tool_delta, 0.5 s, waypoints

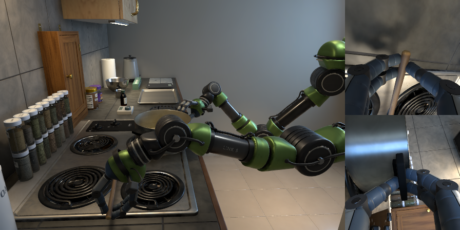R 41 340 1004, -68 -5 -73, 3 -100 4, 4, tips 0 -11 144, 12 10 146, -12 10 146. L -145 396 459, -37 93 -9, -90 -38 -23, 6, tips 0 12 144, 12 -9 146, -12 -12 145. Camera 441, 0 33 94, 100 0 0

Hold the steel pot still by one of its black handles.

R500500499500500500496t500525486i500479489m500479489 L394470366522501491495t500477488i500522489m500520490
